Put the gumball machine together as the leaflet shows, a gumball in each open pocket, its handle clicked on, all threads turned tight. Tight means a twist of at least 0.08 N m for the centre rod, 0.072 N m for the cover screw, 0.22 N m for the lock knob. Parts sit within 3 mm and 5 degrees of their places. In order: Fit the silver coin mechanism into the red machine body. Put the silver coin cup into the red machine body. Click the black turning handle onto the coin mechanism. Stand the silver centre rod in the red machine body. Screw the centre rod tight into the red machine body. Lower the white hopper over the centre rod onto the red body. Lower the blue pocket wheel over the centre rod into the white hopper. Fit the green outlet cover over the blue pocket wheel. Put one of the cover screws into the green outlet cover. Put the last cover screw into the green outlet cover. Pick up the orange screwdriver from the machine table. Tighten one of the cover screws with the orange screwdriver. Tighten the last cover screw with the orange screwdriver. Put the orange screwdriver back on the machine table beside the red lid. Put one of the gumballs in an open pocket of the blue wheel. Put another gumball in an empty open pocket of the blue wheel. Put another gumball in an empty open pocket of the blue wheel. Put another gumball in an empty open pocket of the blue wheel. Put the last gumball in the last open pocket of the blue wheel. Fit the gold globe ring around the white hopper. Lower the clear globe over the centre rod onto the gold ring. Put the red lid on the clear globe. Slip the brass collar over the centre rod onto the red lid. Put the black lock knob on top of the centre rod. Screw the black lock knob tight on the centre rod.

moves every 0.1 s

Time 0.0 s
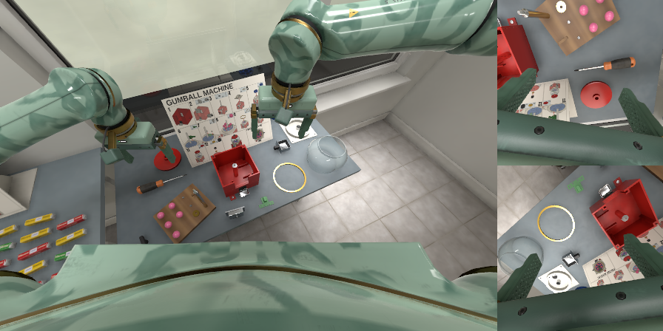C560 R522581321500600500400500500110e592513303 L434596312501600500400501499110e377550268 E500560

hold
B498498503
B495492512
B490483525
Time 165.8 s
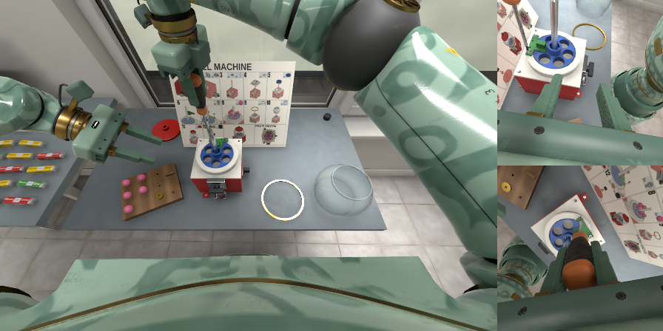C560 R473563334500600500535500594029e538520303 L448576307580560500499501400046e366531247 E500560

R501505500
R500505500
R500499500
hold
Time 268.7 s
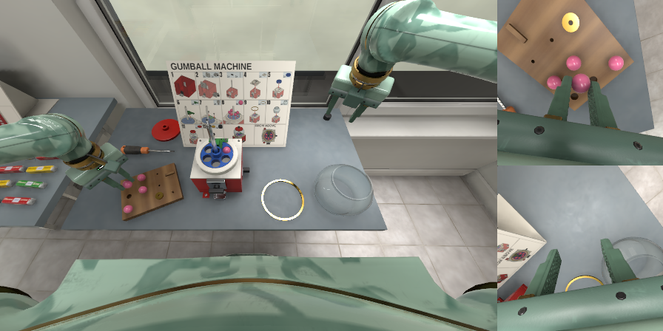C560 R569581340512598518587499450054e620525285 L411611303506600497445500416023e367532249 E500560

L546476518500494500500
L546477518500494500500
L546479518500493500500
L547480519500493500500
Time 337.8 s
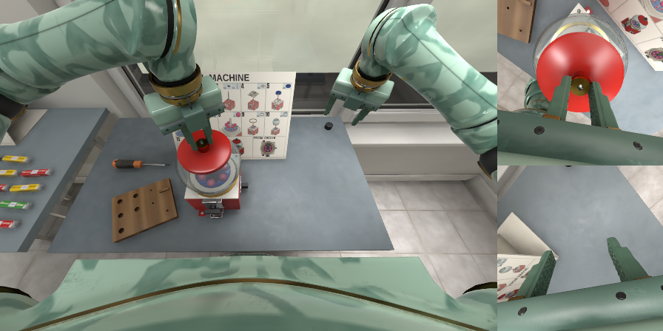C560 R570583339510598517586500449069e616552284 L478568305500600501586500551025e408531299 E500560

L500505499
L500505499
L500499500
hold
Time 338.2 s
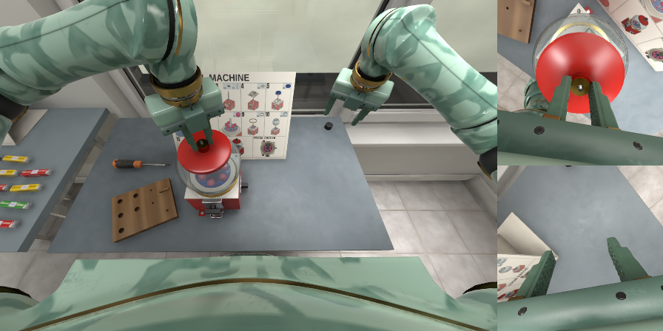C560 R570583339510598517586500449069e616552284 L478569306500600501586500551025e408531299 E500560

hold
L500500498
hold
hold
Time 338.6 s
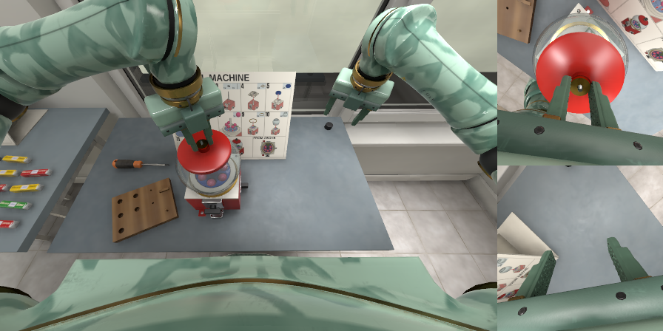C560 R570583339510598517586500450069e616552284 L478569305500600501586500551025e408531299 E500560

L500500500500500500511
hold
hold
hold
L500495499
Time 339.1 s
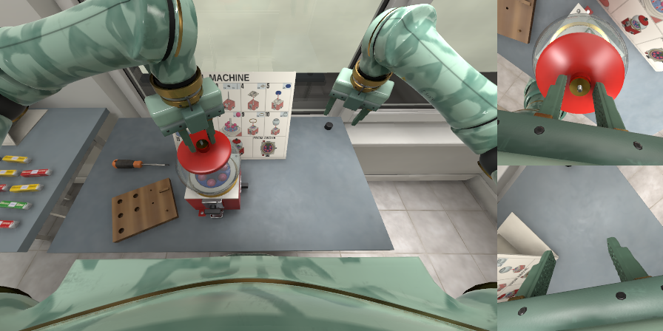C560 R570583339510598517586500449069e616552284 L478569305500600501586500551036e408531299 E500560

L500487499
L497480502500500500504
L489478507501500501500
L477483513
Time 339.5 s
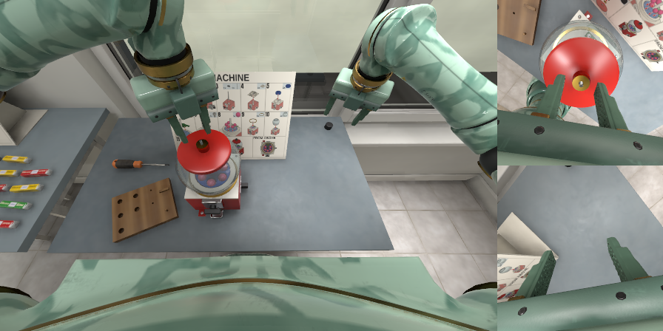C560 R570583339510598517586500449069e616552284 L475561307499600502586500551040e406526298 E500560

L463494519502500502500
L454505523503500502500
L451511524504500503500
L451514523504500503500
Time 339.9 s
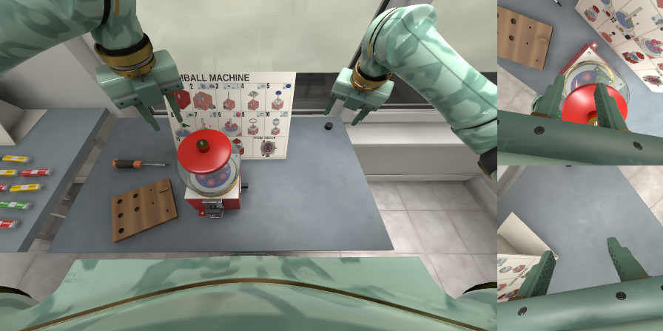C560 R570583339510598517586500450069e616552284 L456563317497600506586500551040e394528291 E500560

L453516522504500503500
L453518522504500503500
L452518523504500503500
L452518523504500502500
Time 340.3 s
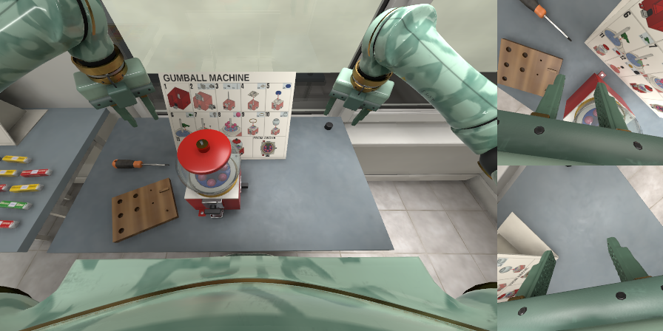C560 R570583339510598517586500450069e616552284 L437570326493599511586500551040e385536281 E500560

L452518522504500502500
L452518522504500503500
L454518522504500503500
L459517520503500503500
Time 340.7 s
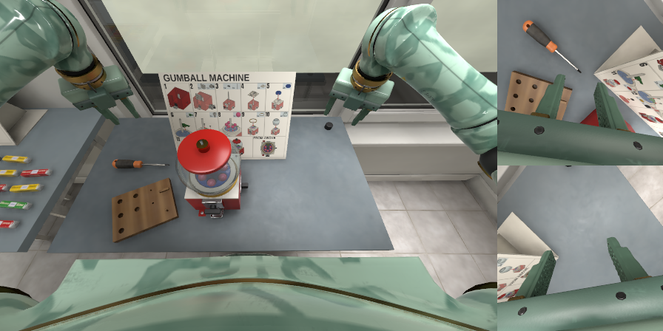C560 R570583339510598517586500450069e616552284 L417578336491598515586500551040e379544273 E500560

L468513515503500502500
L478508510
L490503505502500501500
hold
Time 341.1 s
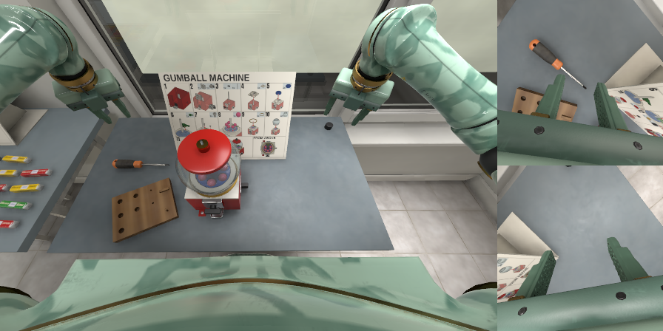C560 R570583339510598517586500450069e616552284 L409581339489598518586500551040e378547270 E500560

L501500500
hold
R500501500 L500502499
R500508500e505495501 L501508500e498503501
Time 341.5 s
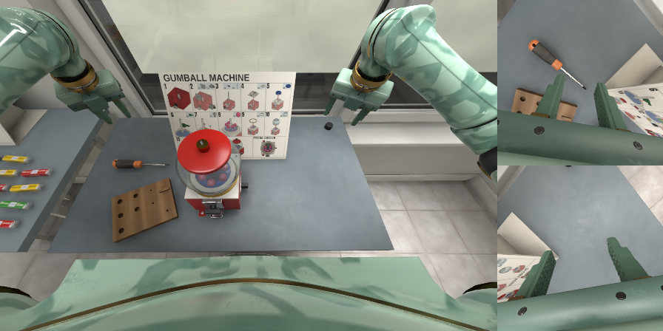C560 R570583339510598517586500449069e616552284 L409582339489598518586500551040e378547270 E500560

R500517500e509496503 L501516500499500500500e496509502
R500524500499500500500e510503504 L500524501e495516503
R500528500e508510504 L499528501e495519501
R500524500e507511503 L499524500e495518501
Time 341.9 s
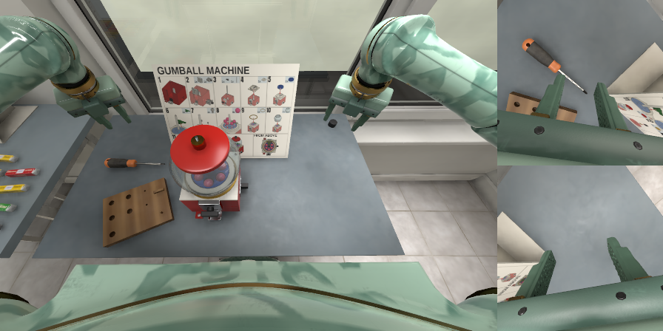C560 R570585335510598516586500450069e619544281 L409584336489598517586501551040e377544267 E500560

R500521499e506512504 L500521498e495518501
R500518499e506512504 L501518499e495517502
R500515499e506510504 L500515499e495517502
R500506499501500500500e505504503 L500506499501500500500e496511501
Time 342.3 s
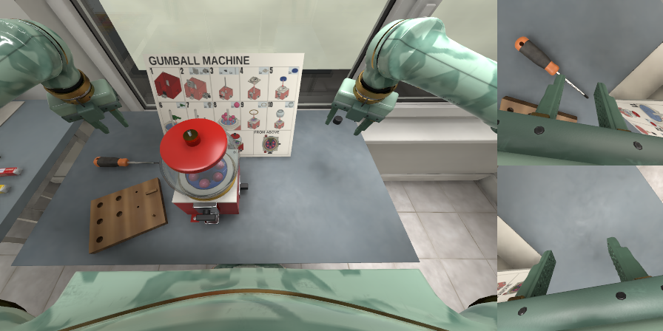C560 R570584332510598517586500450069e622541279 L409582332489598517586501551040e375543264 E500560

hold
R500498498
hold
hold
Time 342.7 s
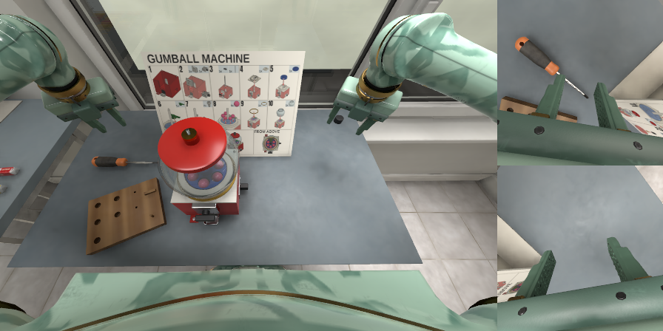C560 R570582330510598518586500450069e622539279 L409581331489598518586500551040e374542263 E500560

E501500
E514502
L500499499 E540506
E567511
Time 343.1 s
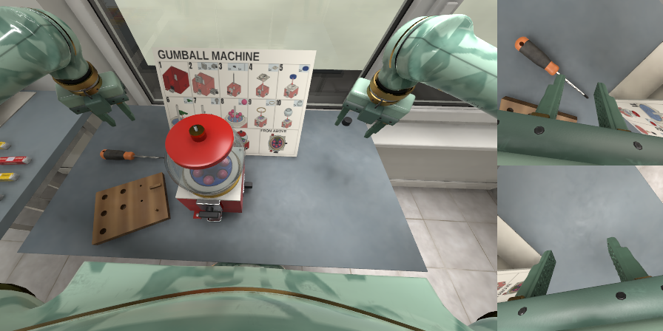C560 R578582325511598517582500443069e626539269 L418580338490598519590501543040e377542274 E504560

E582514
E574512
hold
hold
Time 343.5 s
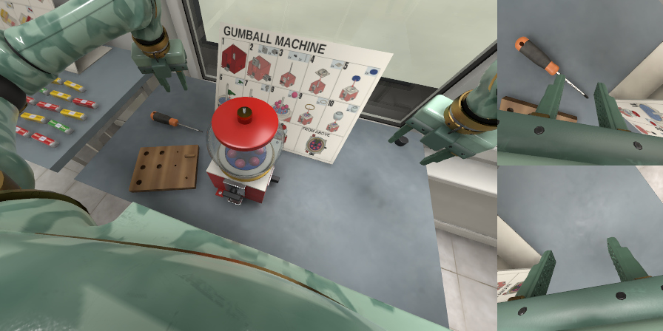C563 R601581301516598513563500422069e631538234 L451579359496598521599501516040e394541308 E521563

hold
hold
hold
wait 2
R508504506499497501485
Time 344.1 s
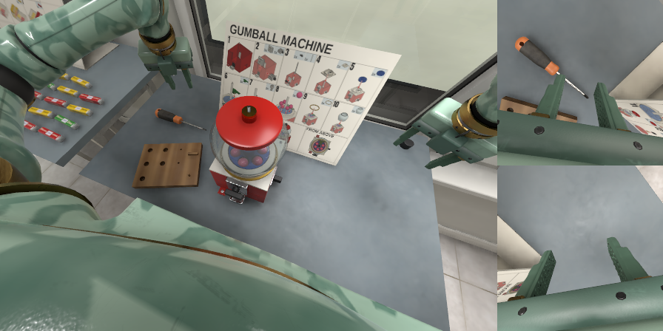C563 R602581300516598512561500421069e631538232 L453579360496598521599501515040e395541310 E521563

R517510513498493502500
R526517520497489502500
R532520525496486503500
R535522527496485503500
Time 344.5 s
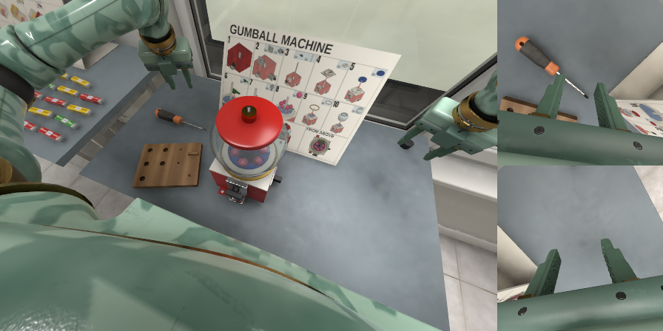C563 R611588308510599509572499431054e630543235 L453579360496598521599501515040e395541310 E521563

R535522527497485503500
R536522527497485503500
R537523528497485503500
R536524528497485502500
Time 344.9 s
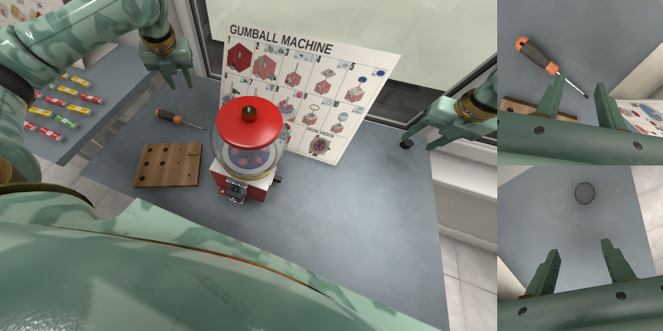C563 R624596317504600505584500445054e624549244 L453579360496598521599501515040e395541310 E521563

R533522526497486502500
R526517521498489501500
R518512514499492500500
R510506507
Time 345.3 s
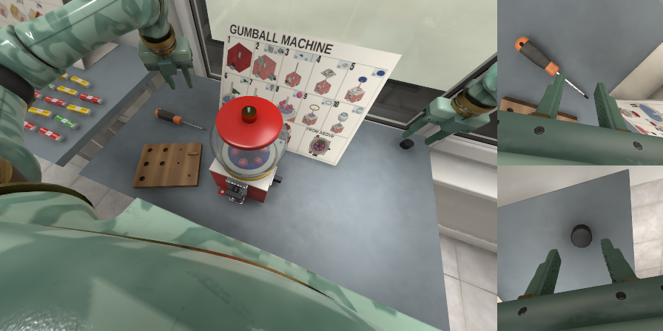C563 R637605327499600500592501462054e614548258 L453579360496598521599501515040e395541310 E521563

hold
R501499501500500499500
R501499500
hold
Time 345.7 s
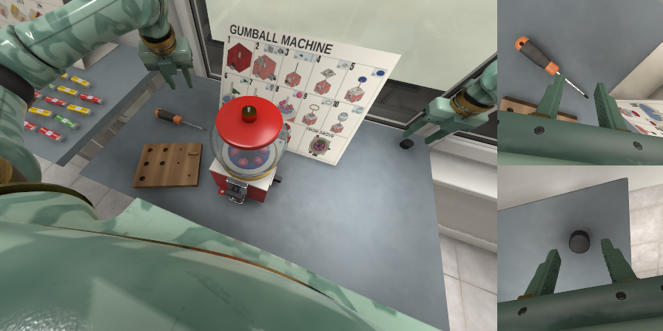C563 R638606328499600500593500463054e612547260 L453579360496598521599501515040e395541310 E521563

R500501499
R499510499
R498519498501500500500
R498523499
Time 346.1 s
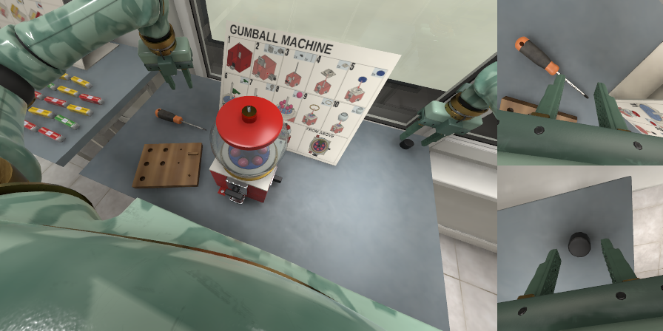C563 R637610327500600500593500463054e612549260 L453580360496598521599501515040e395541310 E521563

R500520499
R500511500
R499504500
hold
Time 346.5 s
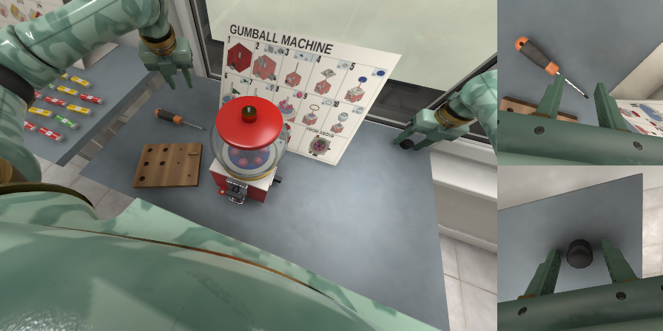C563 R637615327499600500593501463054e610552260 L453580360496598521599501515040e395541310 E521563

hold
hold
R500499499500500499460
R500499499500500499460
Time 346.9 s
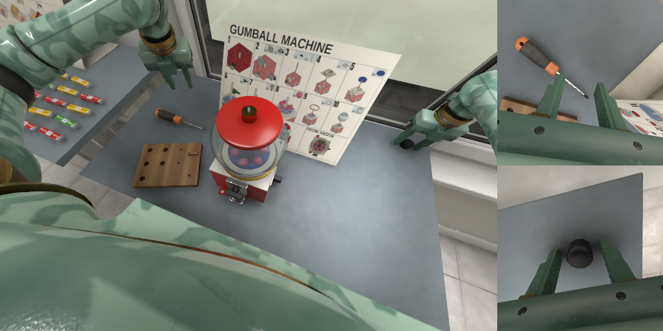C563 R637616327500600500593500463037e611552260 L453580360496598521599501515040e395541310 E521563

R500499500500500500460
R500499500500500500490
R500499500500500500490
R500500499500500500490
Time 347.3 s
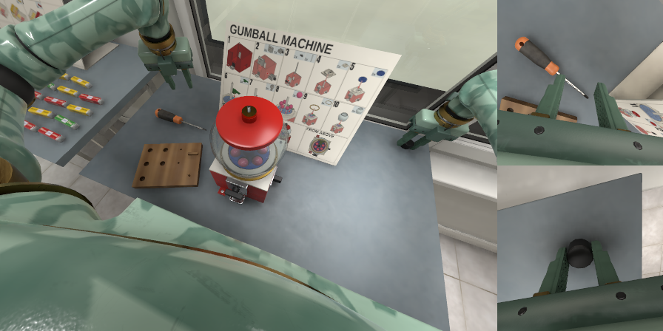C563 R637616327500600500593500463031e610552260 L453580360496598521599501515040e395541310 E521563

hold
hold
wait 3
R499487499500499500500
R496474498
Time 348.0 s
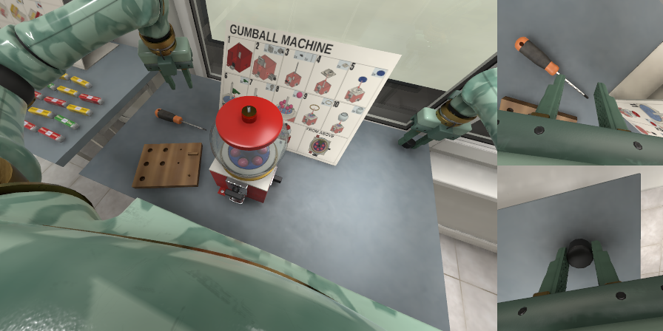C563 R637612327500600501593500464031e611551259 L453580360496598521599501515040e395541310 E521563

R484464495500496500500
R471462491500492500500e520494481
R461463489499489501500e517492482
R455466487499488501500
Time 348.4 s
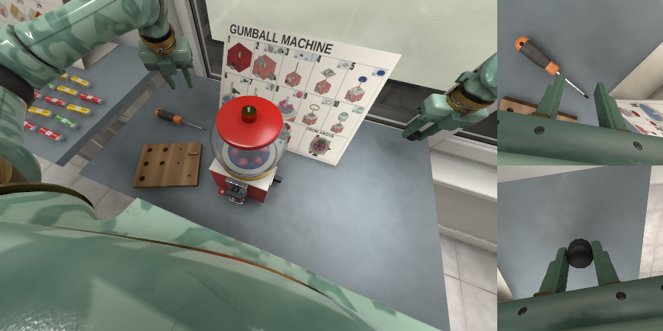C563 R625598324501600501597500475031e619549252 L453579360496598521599501515040e395541310 E521563

R452467486499488501500
R450469485499487501500
R449471486499486501500
R450471487499486501500
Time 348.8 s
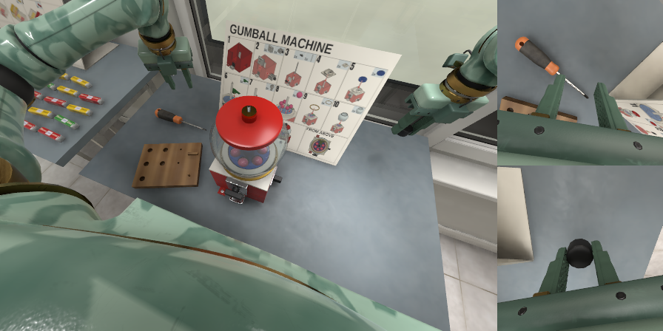C563 R605585319501600502600499493031e622545249 L453579360496598521599501515040e395541310 E521563

R449471487499486501500
R449472488499486501500
R449472488499485500500
R449472488499485500500
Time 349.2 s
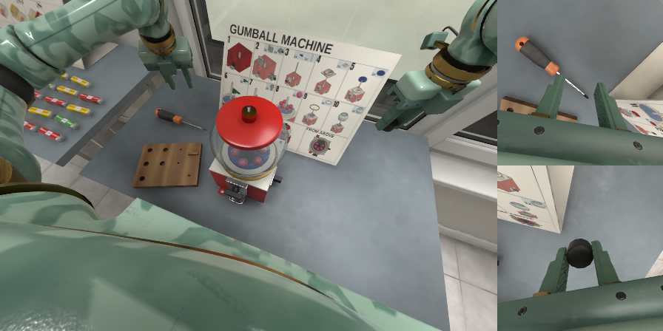C563 R584573314501600502599499514031e621537253 L453579360496598521599501515040e395541310 E521563

R449473488499485500500
R448473488499484501500
R448474489499484501500
R448474489499484500500
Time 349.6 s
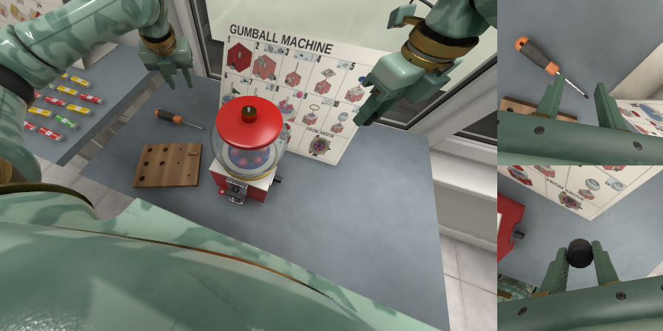C563 R563563310500600501594500535031e615528261 L453579360496598521599501515040e395541310 E521563

R448475489500484500500
R446475489500483500500
R447477490500483501500
R446478490500483501500
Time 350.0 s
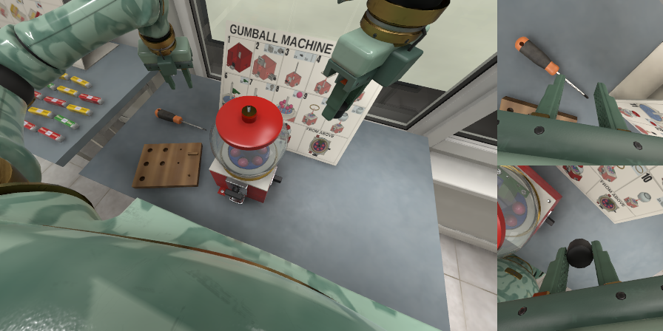C563 R544554306500600501584499554031e603519270 L453579360496598521599501515040e395541310 E521563

R446481490500484500500
R445482489500484500500
R445485490500485500500e456490518
R447488491500486501500
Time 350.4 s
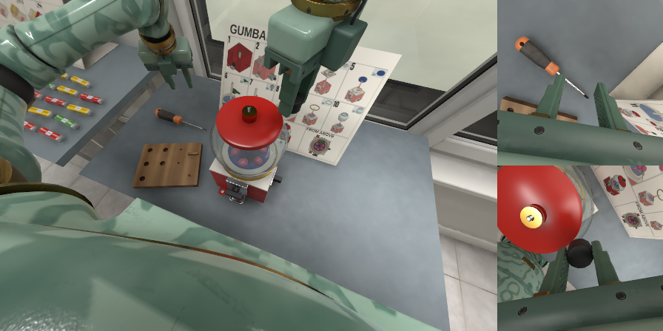C563 R518546302501600501568499573031e586512278 L453579360496598521599501515040e395541310 E521563

R456491492500488501500
R469494494500491501500
R485496497
R495498499
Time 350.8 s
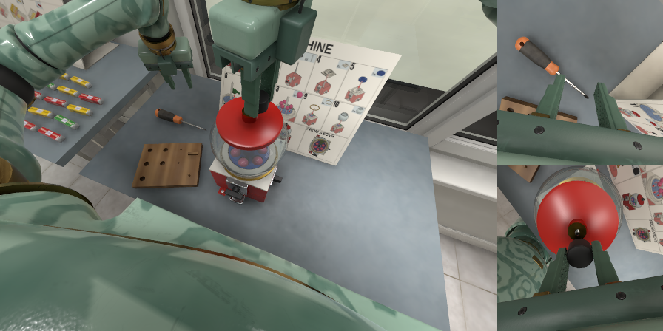C563 R507544300500600500560500580031e574510281 L453579360496598521599501515040e395541310 E521563

R500499500501500500500
R500500499
hold
hold
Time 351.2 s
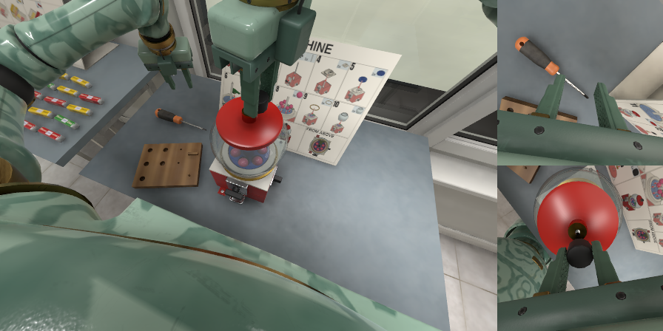C563 R507544300500600501560499580031e574510281 L453579360496598521599501515040e395541310 E521563

R499500501
R497501503
R495501503
R495501503
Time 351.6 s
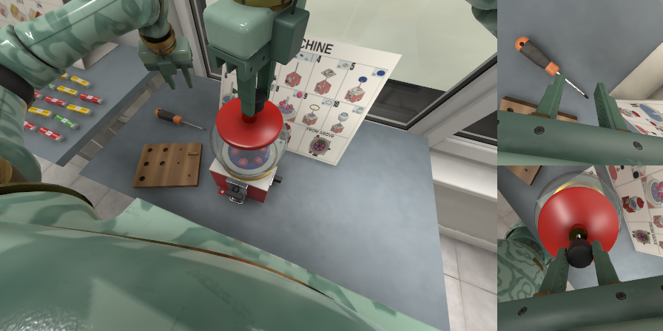C563 R506544301500600501560499580031e573511282 L453579360496598521599501515040e395541310 E521563

R496502502
R496503502
R496504502500500501500
R497504502
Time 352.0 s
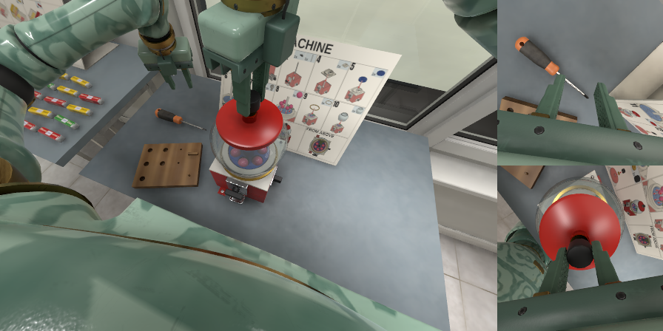C563 R504546302499600501560500580031e571512282 L453579360496598521599501515040e395541310 E521563

R498504501
R499505501
R499505500
R500505499
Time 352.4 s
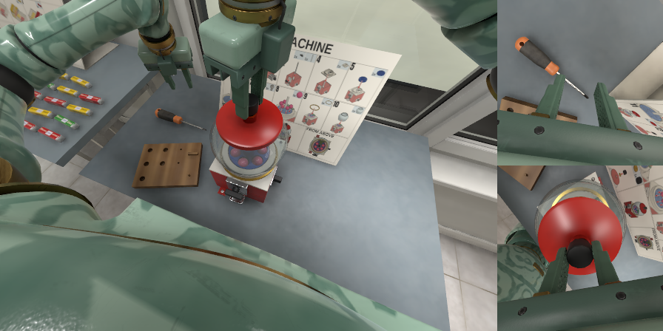C563 R503548303499600501560500580031e571514283 L453579360496598521599501515040e395541310 E521563

R500505499
R500499499
hold
hold
